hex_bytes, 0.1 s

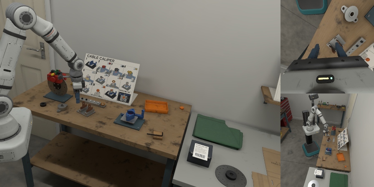R -305 715 1199, 1 100 0, -32 0 95, 55. Base. Camera 852, 5 47 88, 99 -10 0

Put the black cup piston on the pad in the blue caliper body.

92C8AE8018078047F9805800800800
